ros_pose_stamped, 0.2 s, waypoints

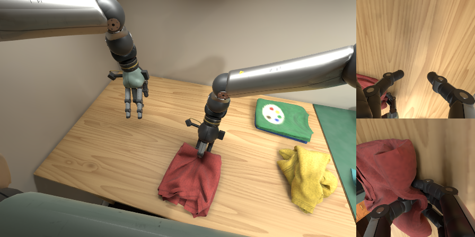R 405 -31 21, -46 11 -88, 85 -23 -47, 0, tips 0 -4 140, 23 2 142, 0 14 146, -23 0 142. L 548 231 153, 0 -13 -99, 100 0 0, 41, tips 0 30 145, 23 -103 129, 0 -29 147, -23 -103 129. Base. Head 10 52. Camera 129 14 600, 60 11 -79, 17 -99 0
right_pose: {position: {x: 0.4049, y: -0.0307, z: 0.0211}, orientation: {x: -0.770, y: -0.590, z: 0.152, w: 0.191}}
right_gripper: {position: 0.0002}
right_thumb: {thumb_x: 0.0000, thumb_y: -0.0039, thumb_z: 0.1402}
right_index: {index_x: 0.0230, index_y: 0.0018, index_z: 0.1421}
right_middle: {middle_x: 0.0000, middle_y: 0.0140, middle_z: 0.1460}
right_ring: {ring_x: -0.0230, ring_y: 0.0000, ring_z: 0.1418}
left_pose: {position: {x: 0.5479, y: 0.2310, z: 0.1533}, orientation: {x: 0.706, y: 0.705, z: -0.047, w: 0.045}}
left_gripper: {position: 0.0413}
left_thumb: {thumb_x: 0.0000, thumb_y: 0.0303, thumb_z: 0.1452}
left_index: {index_x: 0.0230, index_y: -0.1029, index_z: 0.1289}
left_middle: {middle_x: 0.0000, middle_y: -0.0287, middle_z: 0.1470}
left_ring: {ring_x: -0.0230, ring_y: -0.1027, ring_z: 0.1291}
base: {forward: 0.0000, left: 0.0000, turn_left: 0.000}
head: {pan: 0.173, tilt: 0.906}

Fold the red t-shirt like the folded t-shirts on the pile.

right_pose: {position: {x: 0.4020, y: -0.0305, z: 0.0402}, orientation: {x: -0.769, y: -0.590, z: 0.154, w: 0.192}}
right_gripper: {position: 0.0000}
right_thumb: {thumb_x: 0.0000, thumb_y: 0.0133, thumb_z: 0.1298}
right_index: {index_x: 0.0230, index_y: -0.0029, index_z: 0.1401}
right_middle: {middle_x: 0.0000, middle_y: -0.0037, middle_z: 0.1398}
right_ring: {ring_x: -0.0230, ring_y: -0.0036, ring_z: 0.1401}
left_pose: {position: {x: 0.5484, y: 0.2311, z: 0.1532}, orientation: {x: 0.706, y: 0.705, z: -0.050, w: 0.042}}
left_gripper: {position: 0.0414}
left_thumb: {thumb_x: 0.0000, thumb_y: 0.0303, thumb_z: 0.1451}
left_middle: {middle_x: 0.0000, middle_y: -0.0288, middle_z: 0.1469}
left_ring: {ring_x: -0.0230, ring_y: -0.1028, ring_z: 0.1294}
base: {forward: 0.0001, left: -0.0002, turn_left: 0.000}
